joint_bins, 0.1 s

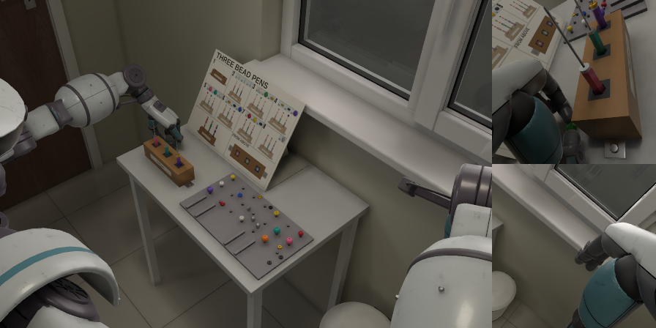R joints 63 103 -20 109 95 -64 16, 594 -582 1176, -1 0 -100, 100 0 -1, 119, tips 21 -14 152, 30 130 154, 6 130 155. L joints 76 41 -38 55 93 -78 -78, 828 403 728, 1 -6 -100, -28 96 -6, 2, tips 24 -42 132, 27 -73 135, 9 -55 80. Torso joints 416. Base. Camera -16 -640 1823, 57 47 -67, 64 -77 0

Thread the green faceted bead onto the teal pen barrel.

128 128 128 128 128 128 128 255 128 128 128 128 128 128 128 128 128 130 126 128 124 127 127 127 0 128 128 128 128 128 128 128 128 128 128 128 128 128
